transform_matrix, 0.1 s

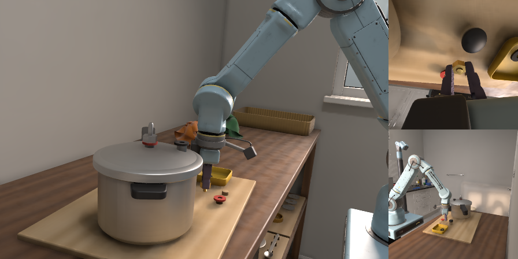R 494 143 50, 1 0 -100, 45 -90 0, 21. Camera 220 852 335, 40 -89 -21, -90 -42 8
matrix: 0.895 0.446 0.013 0.494 0.446 -0.895 0.001 0.143 0.012 0.005 -1.000 0.050; gripper: 0.021

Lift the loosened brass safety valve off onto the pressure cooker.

matrix: 0.894 0.449 0.013 0.494 0.449 -0.894 0.001 0.143 0.012 0.005 -1.000 0.049; gripper: 0.018
